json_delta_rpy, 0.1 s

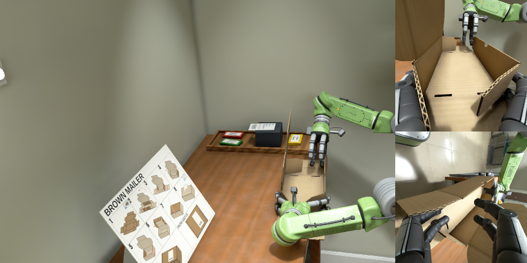R 524 -116 856, 6 78 -63, -1 63 78, 50, tips 18 -33 146, 18 33 147, -18 33 147, -18 -33 147. L 558 98 806, -2 -98 -21, -100 2 0, 126, tips 18 91 134, 18 -76 144, -18 -79 143, -18 91 136. Base. Camera 374 1415 1638, 34 -86 -38, -94 -32 -12

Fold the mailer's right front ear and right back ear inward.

{"right": {"position": {"x": -0.1, "y": 1.8, "z": -1.1}, "rotation": {"roll": -4.1, "pitch": -0.3, "yaw": 0.0}}}
